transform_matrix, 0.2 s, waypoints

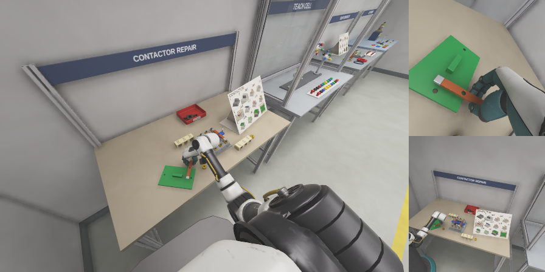R 471 -204 33, 0 0 -100, 65 76 0, 11, tips 15 34 124, 24 59 126, 6 59 125, -9 40 58, -21 40 52. Base. Head -32 46. Camera 60 -46 709, 59 -36 -72, -52 -85 0
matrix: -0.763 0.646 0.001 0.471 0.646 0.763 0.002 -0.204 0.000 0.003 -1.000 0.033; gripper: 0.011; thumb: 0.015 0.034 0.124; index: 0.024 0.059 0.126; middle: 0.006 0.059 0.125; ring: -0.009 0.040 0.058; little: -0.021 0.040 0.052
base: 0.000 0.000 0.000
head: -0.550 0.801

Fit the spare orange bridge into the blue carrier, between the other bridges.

matrix: -0.763 0.647 0.000 0.471 0.647 0.763 0.003 -0.203 0.002 0.003 -1.000 0.049; gripper: 0.000; thumb: 0.017 0.056 0.116; index: 0.022 0.047 0.121; middle: 0.005 0.050 0.121; ring: -0.010 0.041 0.057
